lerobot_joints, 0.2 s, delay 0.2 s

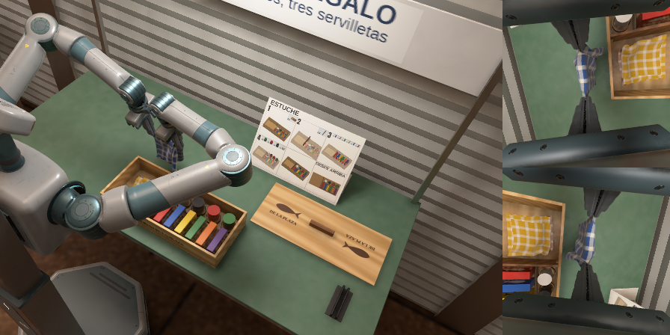R joints 106 44 -96 124 88 -85 -9, 554 -189 192, 25 1 -97, 97 -2 25, 2. L joints 118 7 -109 106 99 -70 8, 554 -57 191, 25 1 -97, -97 -4 -25, 2. Torso joints 694. Base. Camera -308 -882 1390, 59 26 -77, 49 -87 8
{"right_j1.pos": 106.2, "right_j2.pos": 44.0, "right_j3.pos": -95.8, "right_j4.pos": 124.0, "right_j5.pos": 88.0, "right_j6.pos": -85.1, "right_j7.pos": -8.8, "right_grip.pos": 1, "left_j1.pos": 118.4, "left_j2.pos": 7.0, "left_j3.pos": -109.5, "left_j4.pos": 106.4, "left_j5.pos": 98.6, "left_j6.pos": -69.9, "left_j7.pos": 7.5, "left_grip.pos": 1, "t1.pos": 694.0, "forward.pos": 0.0, "left.pos": 0.0, "turn_left.pos": 0.0}

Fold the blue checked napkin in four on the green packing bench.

{"right_j1.pos": 103.1, "right_j2.pos": 45.0, "right_j3.pos": -97.6, "right_j4.pos": 129.6, "right_j5.pos": 84.0, "right_j6.pos": -83.7, "right_j7.pos": -3.8, "right_grip.pos": 2, "left_j1.pos": 116.9, "left_j2.pos": 6.1, "left_j3.pos": -111.7, "left_j4.pos": 111.6, "left_j5.pos": 95.0, "left_j6.pos": -66.6, "left_j7.pos": 14.2, "left_grip.pos": 2, "t1.pos": 693.7, "forward.pos": 0.0, "left.pos": 0.0, "turn_left.pos": 0.0}
